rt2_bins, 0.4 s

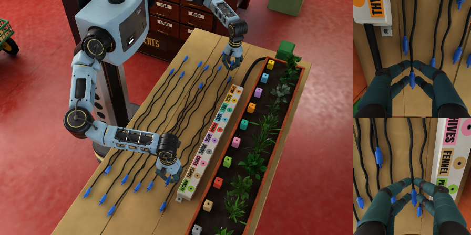R 479 -415 54, 0 2 -100, 100 2 0, 2, tips 19 -8 132, 19 10 132, -19 16 130, -19 -8 131. L 487 247 54, 0 -1 -100, -100 1 0, 2, tips 18 8 132, 19 -10 132, -19 -11 130, -19 13 130. Base. Camera 753 -911 1202, -26 53 -81, 90 43 0

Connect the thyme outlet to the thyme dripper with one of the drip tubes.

0 130 137 142 142 127 121 255 128 128 128 128 128 128 128 128 128 128 128 128 129 133 142 109 130 142 255 128 128 128 128 128 128 128 128 128 128 128 128 128 128 128
